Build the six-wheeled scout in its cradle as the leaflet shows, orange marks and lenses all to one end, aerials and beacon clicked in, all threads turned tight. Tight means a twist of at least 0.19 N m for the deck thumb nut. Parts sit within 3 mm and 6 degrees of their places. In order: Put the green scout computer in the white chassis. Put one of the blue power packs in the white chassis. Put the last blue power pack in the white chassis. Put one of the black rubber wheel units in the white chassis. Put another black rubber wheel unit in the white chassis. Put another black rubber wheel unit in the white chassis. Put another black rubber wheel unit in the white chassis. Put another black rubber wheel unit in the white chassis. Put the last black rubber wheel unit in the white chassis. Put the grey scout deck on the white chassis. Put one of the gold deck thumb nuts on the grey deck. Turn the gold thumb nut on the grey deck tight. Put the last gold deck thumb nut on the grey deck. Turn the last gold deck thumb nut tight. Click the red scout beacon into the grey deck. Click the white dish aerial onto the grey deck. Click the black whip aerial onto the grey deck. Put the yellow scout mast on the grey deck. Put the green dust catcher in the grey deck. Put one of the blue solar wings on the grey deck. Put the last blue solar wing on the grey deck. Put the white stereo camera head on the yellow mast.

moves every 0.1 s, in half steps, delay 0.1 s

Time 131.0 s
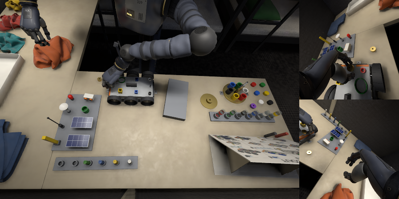C564 R387626389501600500501500400025t515527624i524567625m506567625r490540566l479539559e362598487 L461667357500600500577499563029t515476624i524432625m507431625r490457556l478458551e548586347

L497500503500402500500r500502506l501502505
L498500501499402498500r500501504l500502504e408514507
L500500500499402498500r500503504l501502506
L501500502499402498500t500501500r500502504e419520514
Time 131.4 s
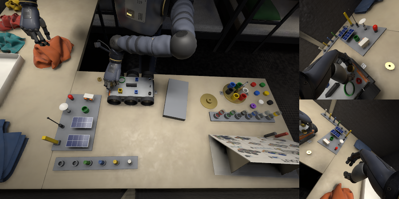C564 R387627389501600500501500400025t515527624i524567625m506567625r490540566l479539559e362598487 L460667357499600500514500599031t515476624i524430625m507430625r490459560l478460555e530590349

L501500502500402497500t500499500m500501500r500501505l501500504
L498500501502402499500t500496500i500504500m500504500
L498502501502404499500r500499502e445514518
L501502502499432498500t500496500m500504500e460488517
